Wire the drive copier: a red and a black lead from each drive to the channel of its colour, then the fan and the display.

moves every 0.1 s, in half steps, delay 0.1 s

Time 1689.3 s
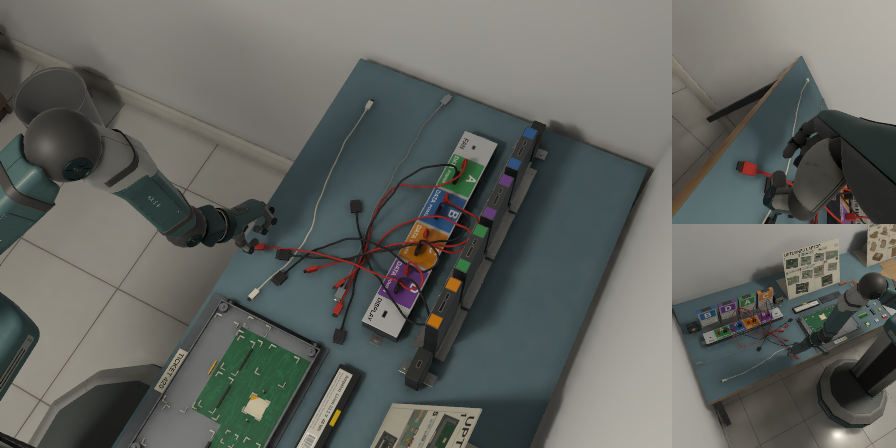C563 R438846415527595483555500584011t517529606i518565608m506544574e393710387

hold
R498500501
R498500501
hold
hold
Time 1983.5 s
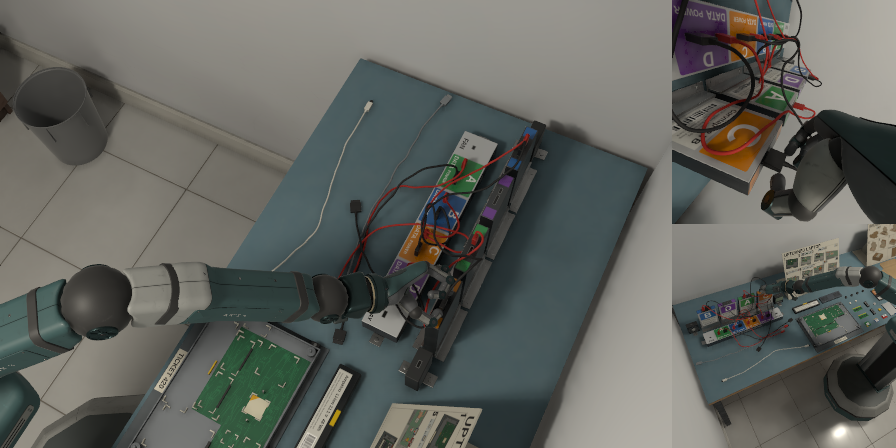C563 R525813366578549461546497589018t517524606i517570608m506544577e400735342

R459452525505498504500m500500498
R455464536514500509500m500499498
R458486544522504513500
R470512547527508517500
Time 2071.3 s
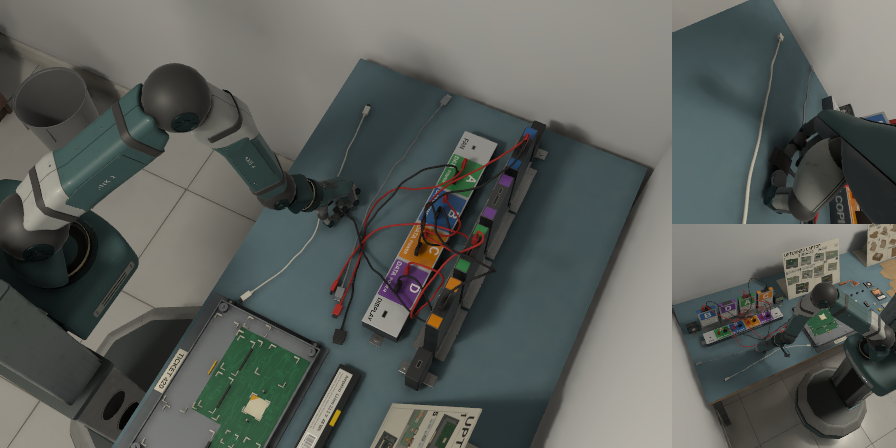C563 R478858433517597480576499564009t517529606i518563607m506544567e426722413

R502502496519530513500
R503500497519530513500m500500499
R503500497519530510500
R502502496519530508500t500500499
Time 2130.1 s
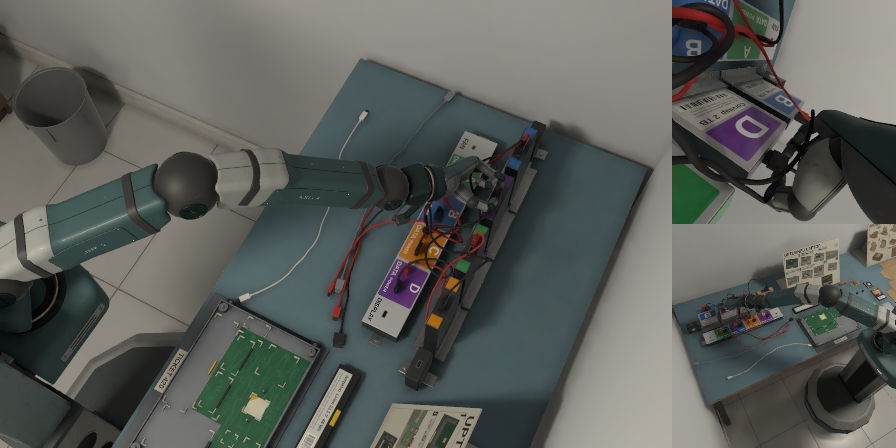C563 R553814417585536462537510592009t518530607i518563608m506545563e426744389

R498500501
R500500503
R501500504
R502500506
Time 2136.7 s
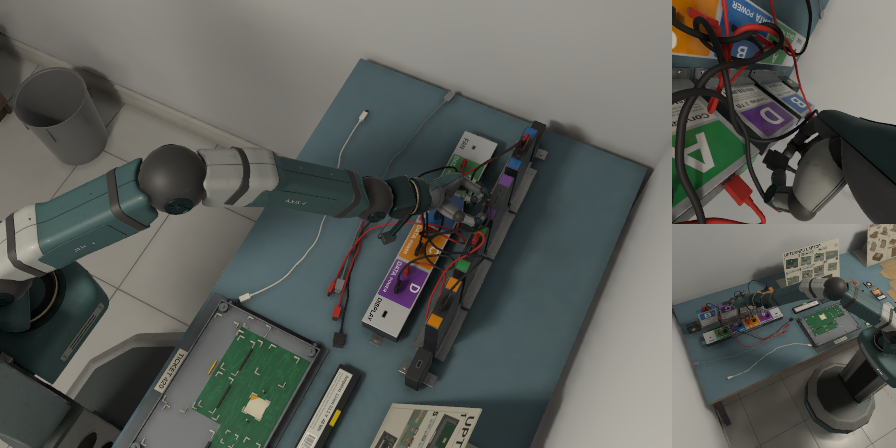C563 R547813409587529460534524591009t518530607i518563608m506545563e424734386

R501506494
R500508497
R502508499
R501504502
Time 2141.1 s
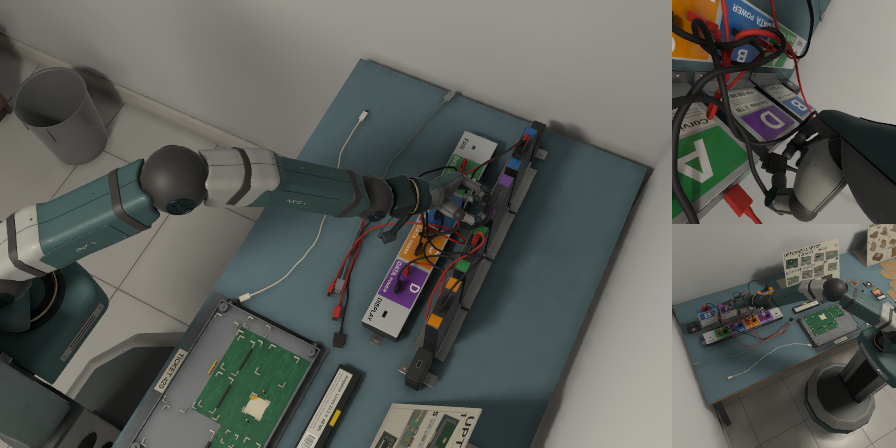C563 R547814410587529461533524591010t516528608i518563608m506544567e424736387

hold
hold
hold
hold
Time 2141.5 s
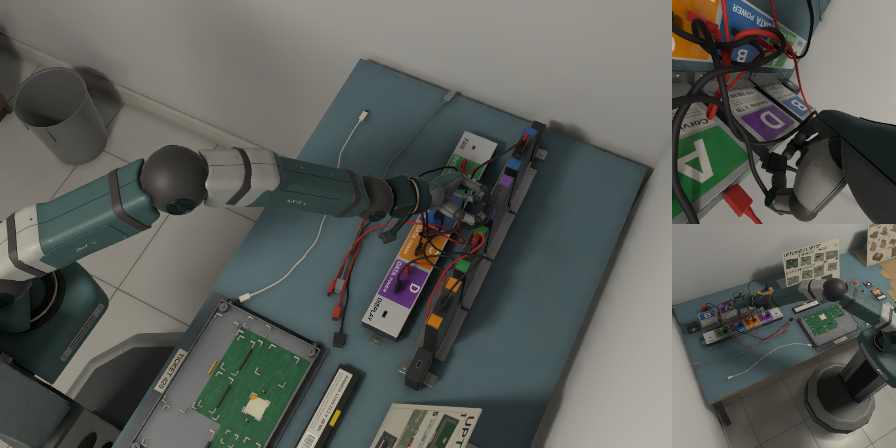C563 R547814410587529461533524591010t516528608i518563608m506544567e424736387

hold
hold
hold
hold
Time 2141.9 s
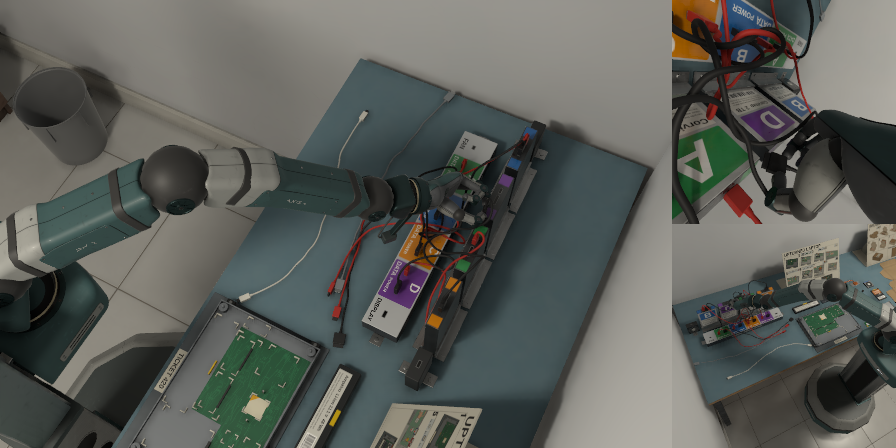C563 R547814410587529461533524591010t516528608i518563608m506544567e424736387

hold
R501502504
hold
R501502504500500500500
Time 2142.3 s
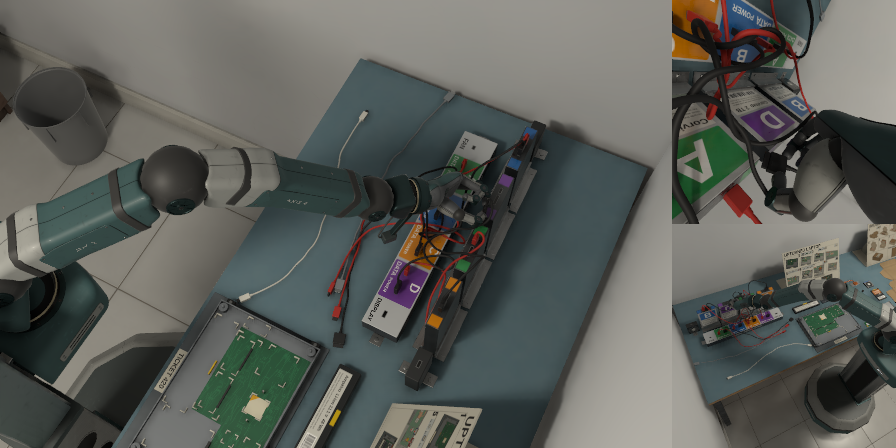C563 R547814410587529461533524591010t516528608i518563608m506544567e424736387

R501500504
hold
hold
Rm500500501
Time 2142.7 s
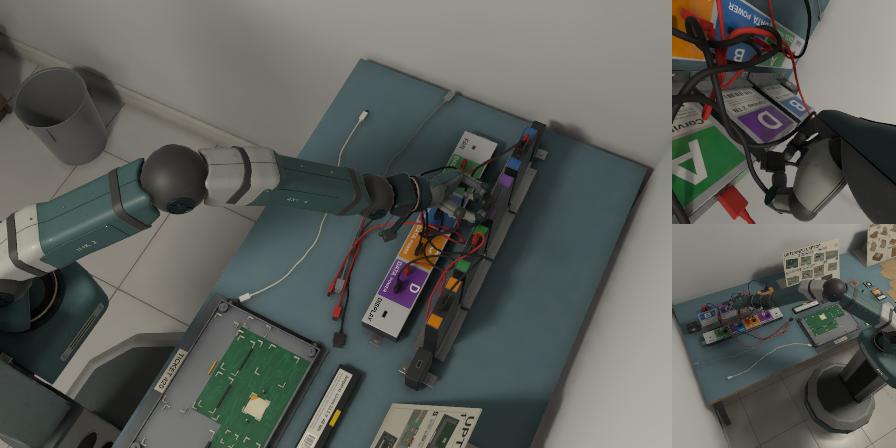C563 R547814411587529461533524591008t516530607i518561608m506544567e424736387

hold
hold
R500504500500500500500t501503499
hold
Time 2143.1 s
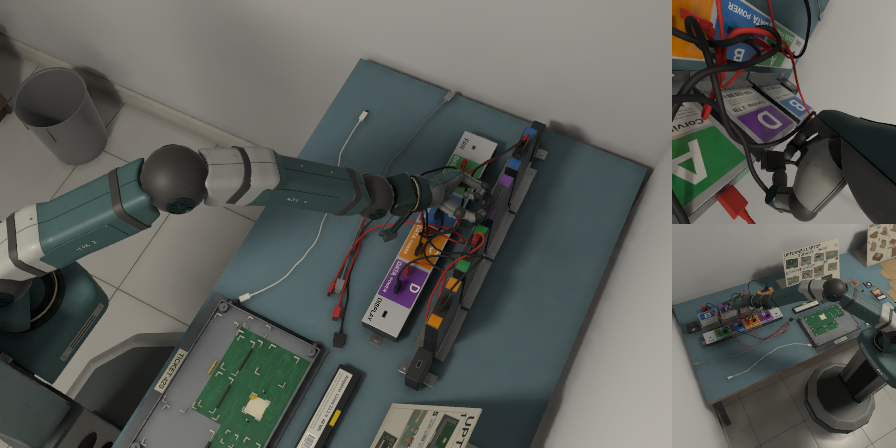C563 R547814411587529461533524591007t516530607i518561608m506544568e424736387

hold
hold
Rt501502499i500499499m500500501
Rt501499499i500502500m500499503
Rt501497499i499505500m500499504
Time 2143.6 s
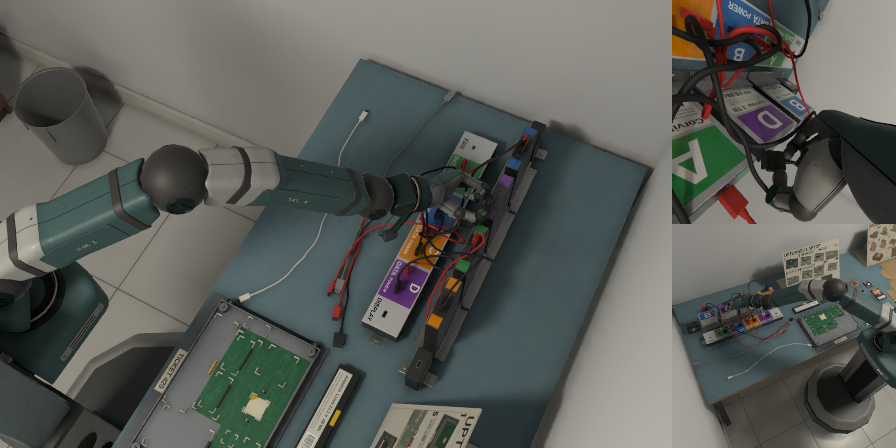C563 R547814411587529461533524591007t516531607i518562608m506544569e424736387

Rt501496500m500499504
Ri500504500m500500502
Rt501498500i500502500m500501502
hold
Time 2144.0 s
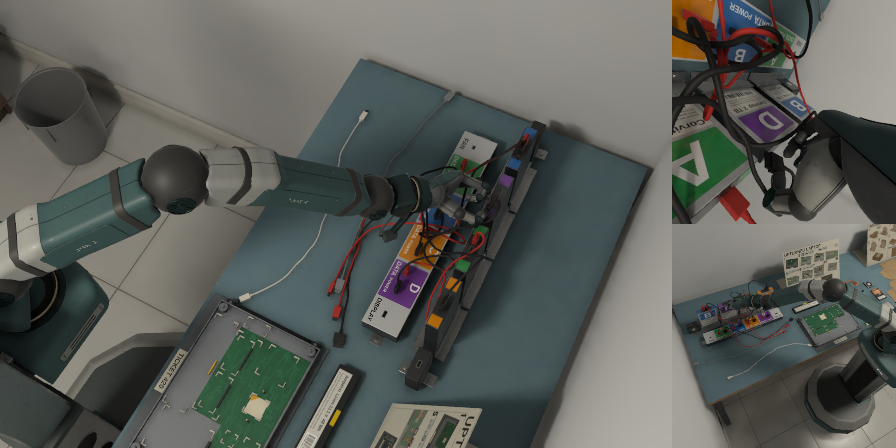C563 R547814411587529461533524591013t517527607i518567608m506543573e424736387

hold
Rt500501500
Ri500499500
hold
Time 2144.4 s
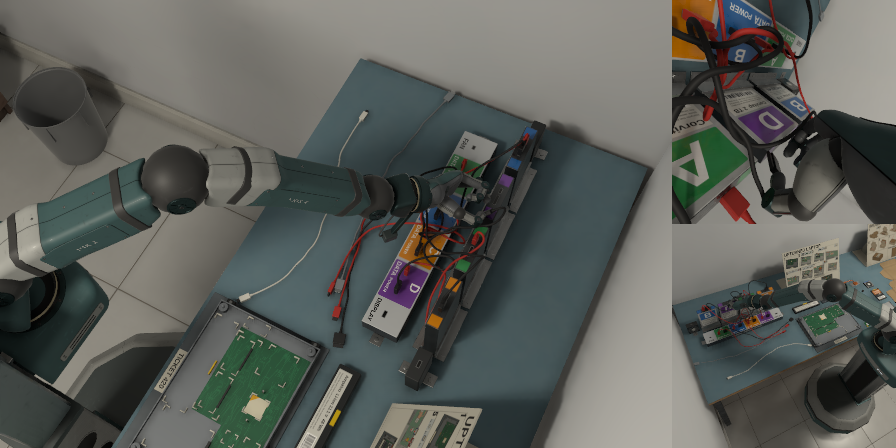C563 R547814411587529461533524591013t518527606i517567608m506544574e424736387

hold
hold
R501502502497500505500i500501500
R503502500492498512500
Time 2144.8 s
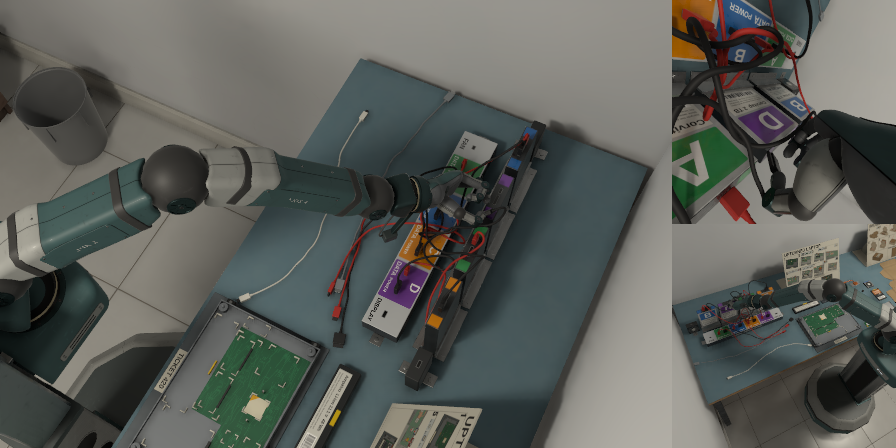C563 R547814411587530461532526591013t517527606i517566608m506544574e424736387

R504502499491498515500
R504500499490498516500
R504500499490498516500t500499500
R503502500490496516500
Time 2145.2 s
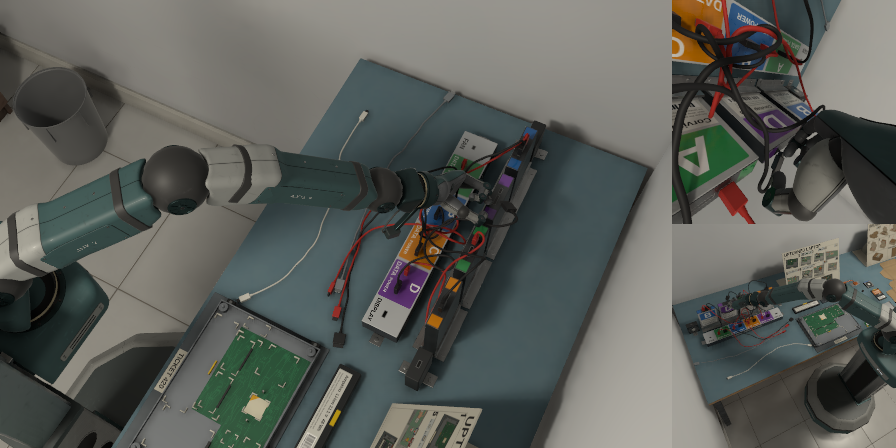C563 R548815411584537460527536589013t517527606i517567608m506544574e424737387

R502502499490496516500
R502500499490496513500
R502500499494498508500
hold
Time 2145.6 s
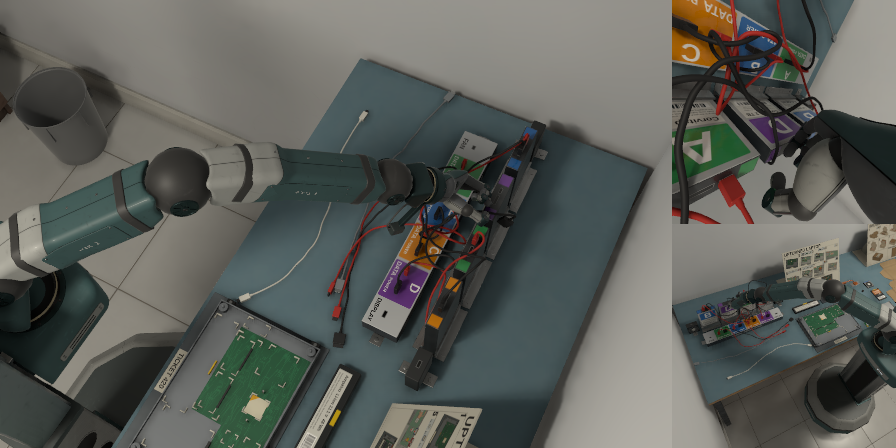C563 R548815411581542460521544587014t517527606i517567608m506544574e425738387

hold
hold
hold
hold
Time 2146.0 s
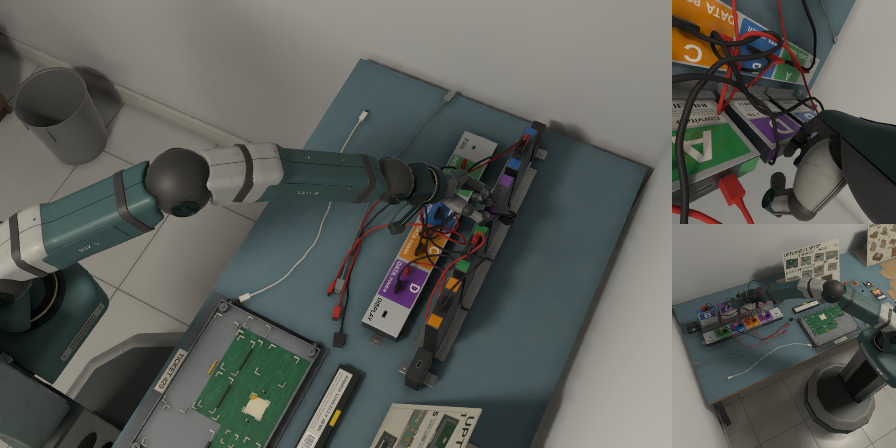C563 R548815410581542460521544587014t517526606i517567608m506544574e425738387

R500486503500500500500t500498500i500502500
R498472507
R495456509
R494448508501500502500
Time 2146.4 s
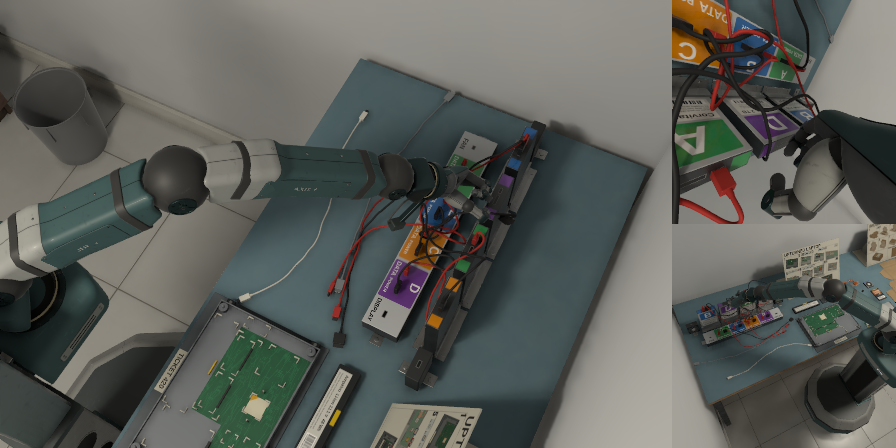C563 R548810412581542460521544588016t517525606i517569608m506544574e424735388

R491436508
R488426504
R486428501
R487440500500500500500
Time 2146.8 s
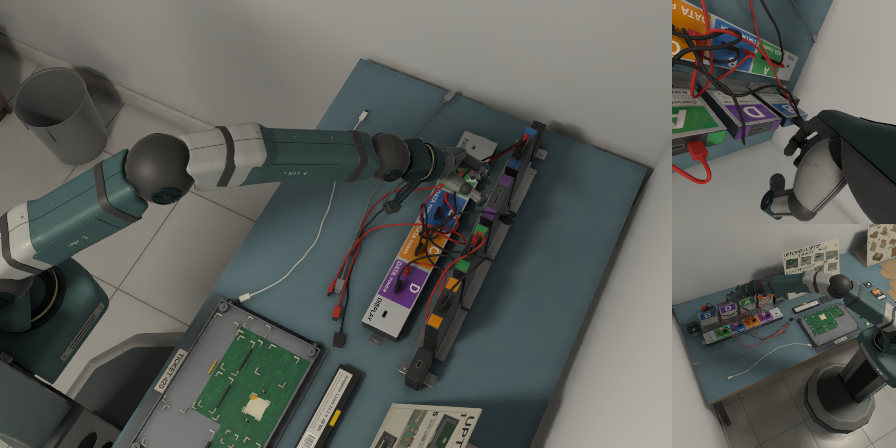C563 R545796413581543460520543588017t517525606i517569608m506544574e420726387

R491454502
R493464501
R497478500500500500500
hold
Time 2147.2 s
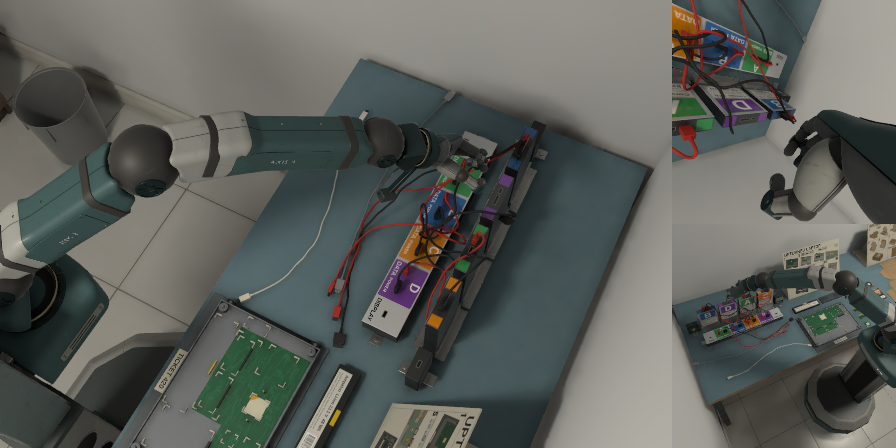C563 R544788413581543461520543588017t517525606i517569608m506544574e417721387

hold
hold
R499500498i499500500
Rt500497504i499504505
R500500500t500488513i497515514
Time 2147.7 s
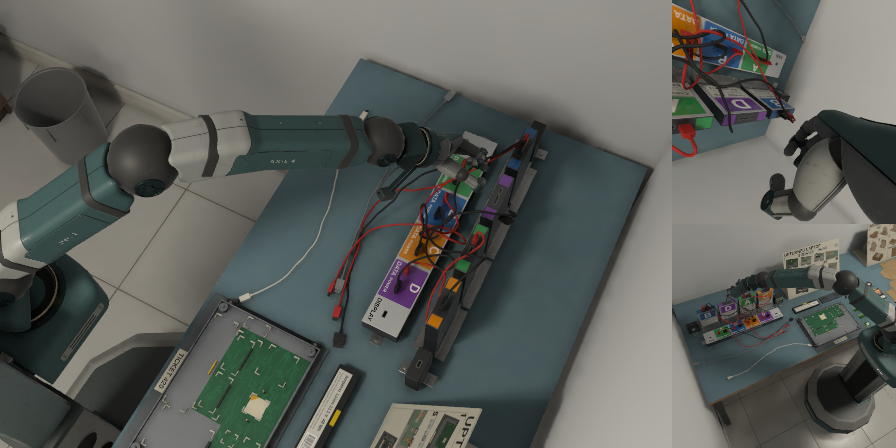C563 R544788413581543461520543588017t517525606i517569608m506544574e417721387

Rt500475517i498528516
Rt498470513i499531510
Rt500474505
Rt498486500i501509499
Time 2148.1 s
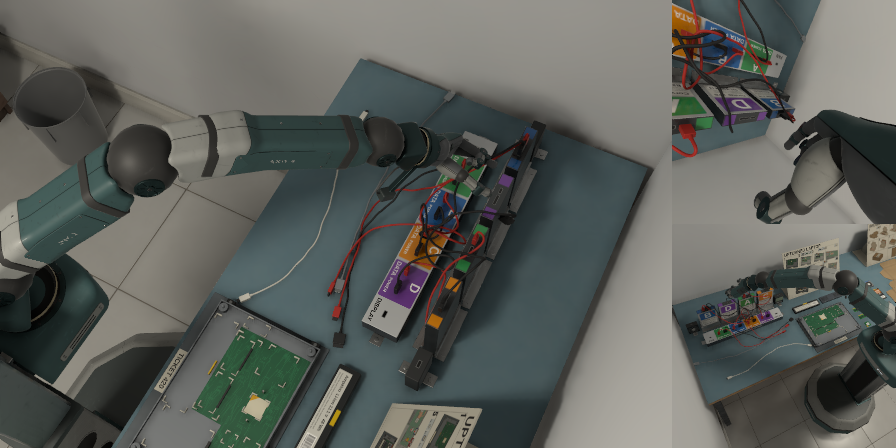C563 R544788413581543461520543588060t517498624i514602625m506544574e417721387

Rt499494499
hold
R500502500503502500500t499509501i500494502
R508512501511510504500t499511501i500489502
R517522502520518509500t500514501i500488502
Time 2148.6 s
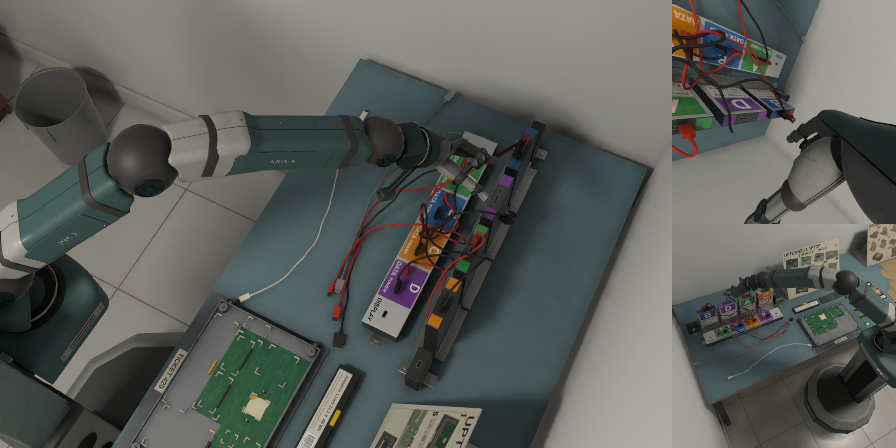C563 R544788413581544460521541589065t515493624i515603625m506544574e418722387

R521528501526522510500t500512500i500489500
R520528502526524510500t500511500i500491499
R517526502526524510500t500512500i500491500
R515526503526524510500t500513500i500489500
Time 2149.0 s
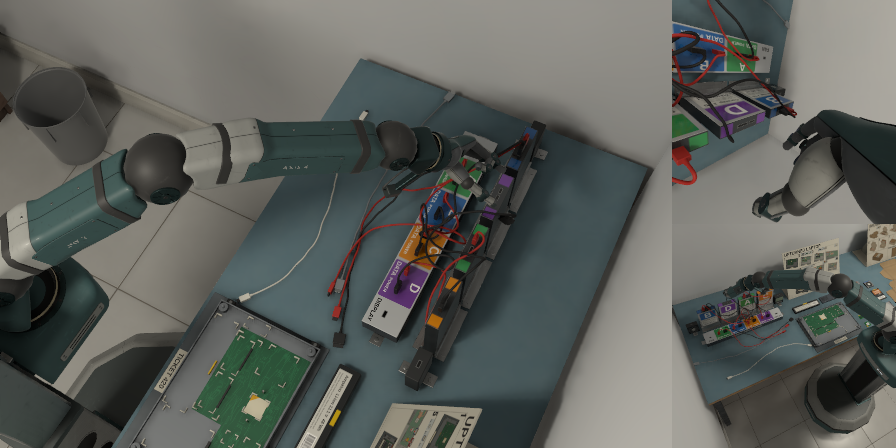C563 R548795413570557457533527590043t515507625i515588625m506544574e422731387

R515528503526524510500t500511500i500488500
R514528504526524510500t500509500i500489500
R513528503526524510500t500508500i500488500
R511528501526524510500t500509500i500492500
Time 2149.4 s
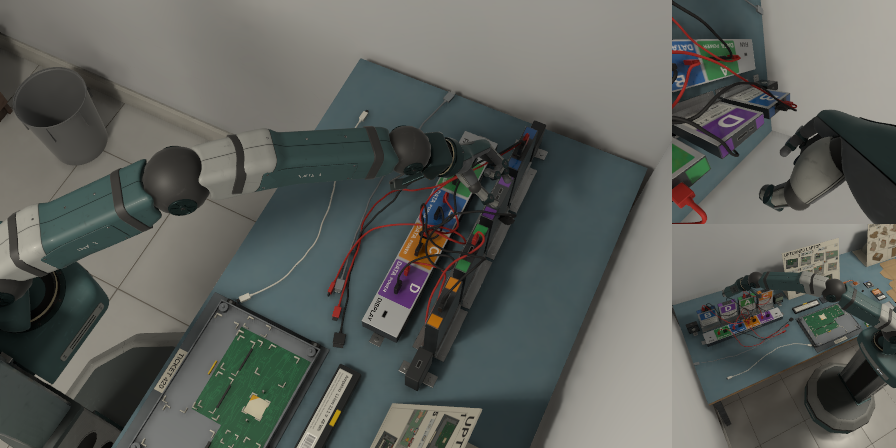C563 R550801414557571459548512587024t515520625i515575626m506544574e426740387

R510534500525524508500t500503500i500494500
R508538501525522508500t500504500i500496500
R509542498517516505500t500502499i500496499
R507542496507508502500t500504499i500494499m500500498
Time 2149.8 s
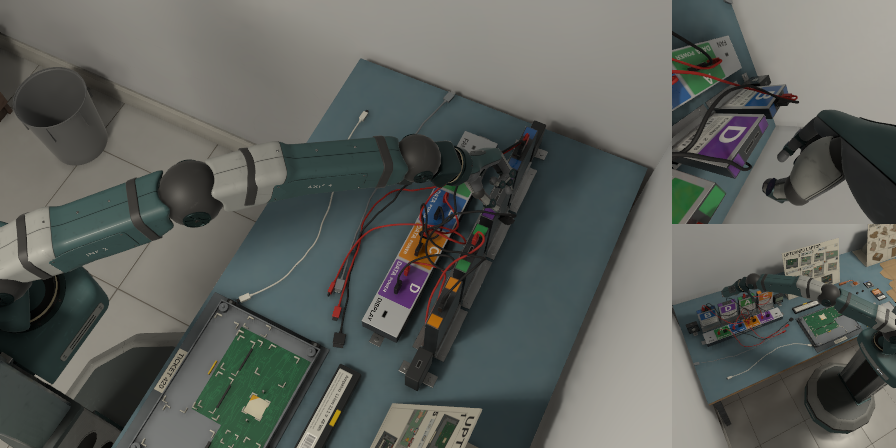C563 R552809414546581463561501579014t515526625i515567626m506544574e428750387

R503528497503502500500t500502499i500497499m500499500
Rt500503499i500497499m500500498
R500500500t500502500m500500498
R500500500500500500500t500499500i500500501m500500501
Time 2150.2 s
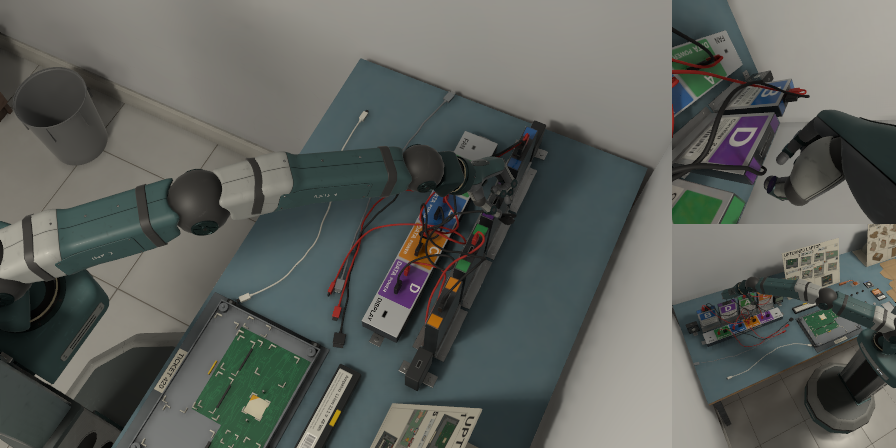C563 R553814413545582464563500578008t515529623i516562624m507543573e429753387

Rt500501500i500499500m499500500
R500500500t500498501i500503501m500500503
R503508497t500500501i500502500
R506518498
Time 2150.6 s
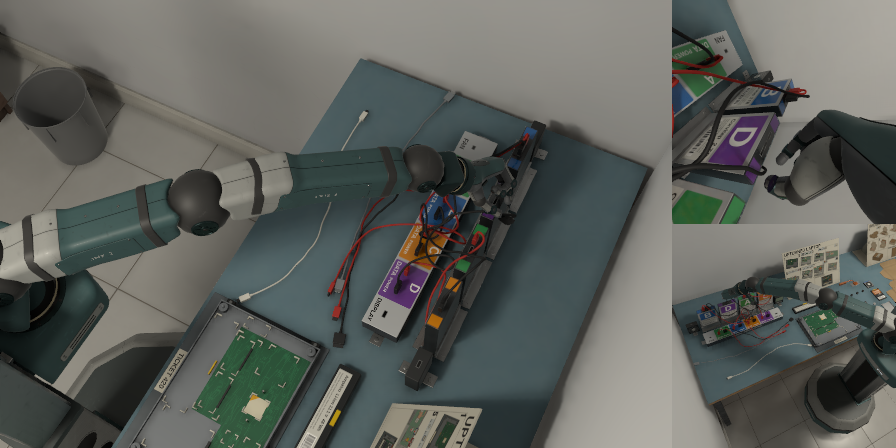C563 R553814413545582464563500578009t515529624i516563625m506543573e429755387

R507524496
R506520495
R502512496500500500500
hold
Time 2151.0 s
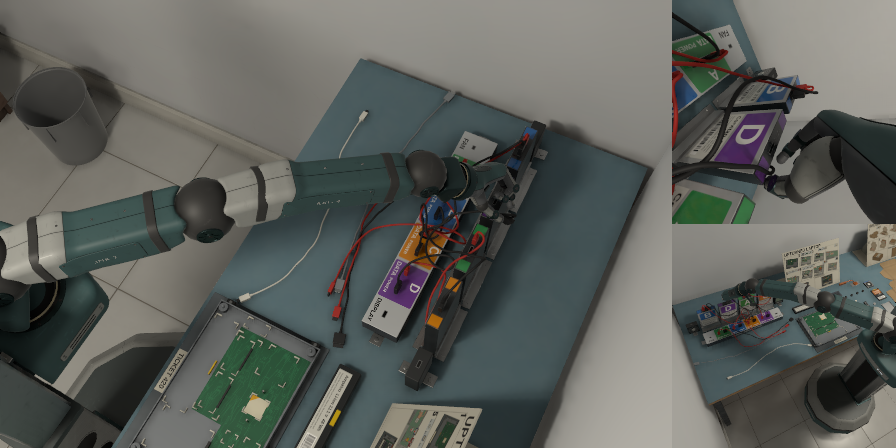C563 R554818412544582464563500577010t515529625i516565625m507544575e430761387

R500500500
hold
hold
Rt500506500i500496500
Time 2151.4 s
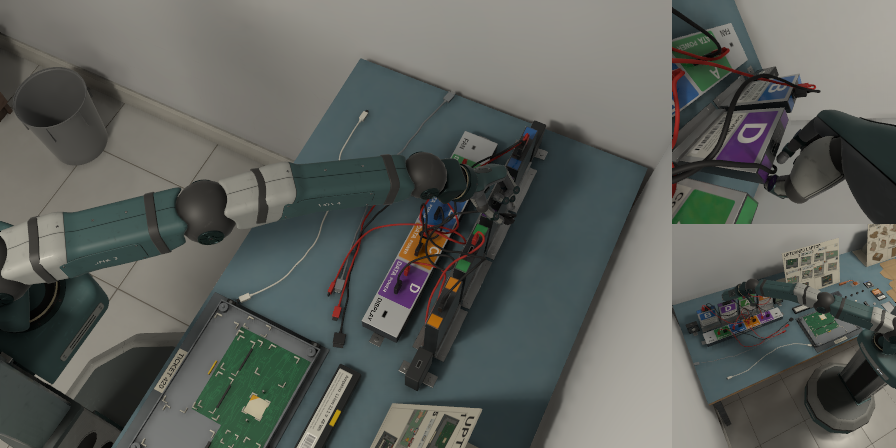C563 R554819412544582464563500577009t515529625i516565625m507544575e430761387

hold
hold
Rt500505500i500496500
Rt500505500i500496500
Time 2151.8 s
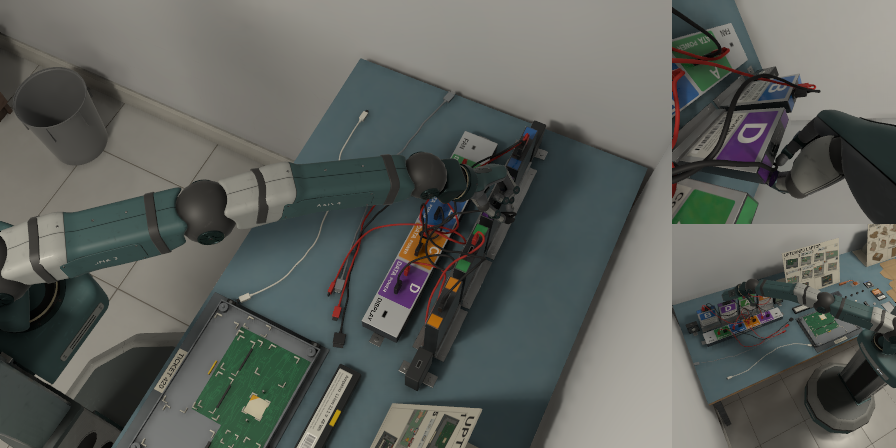C563 R554819412544582464563500577002t515535625i516561625m507544575e430761387

Rt500505500
Rt500505500i501495500
Rt500506500i501495500
Rt500507500i501494500
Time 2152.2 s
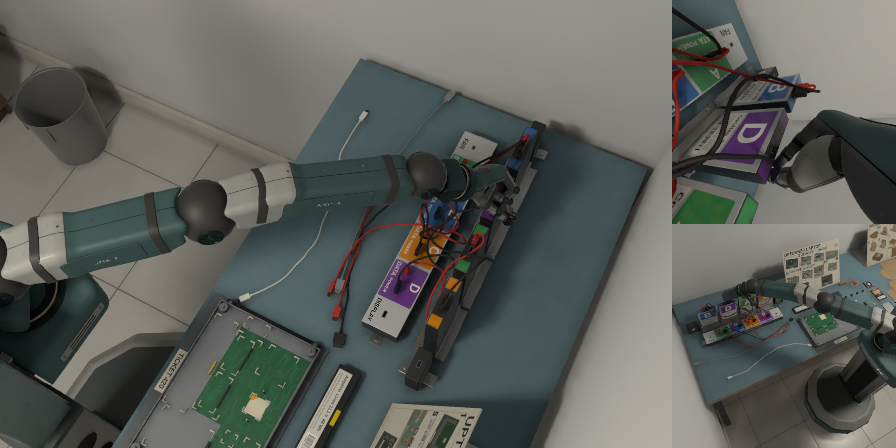C563 R554819412544582464563500577000t516539625i516557626m507544575e430761387

Ri501493499
Rt500507499i501492499
Rt500506498i501494498
Rt500514496i502487496m500500498
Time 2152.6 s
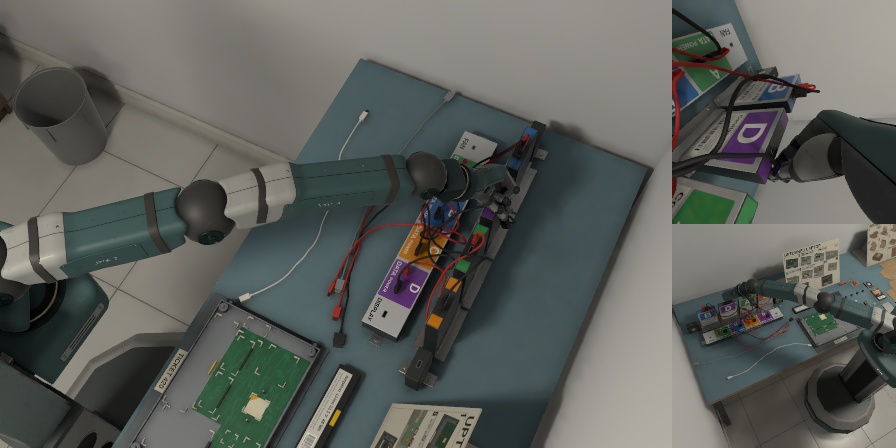C563 R554819412544582464563500577000t516541626i516556627m507544575e430761387

Rt501522492i503481492m500500497
Rt502529489i504477490
Rm500500497
Rm500500497
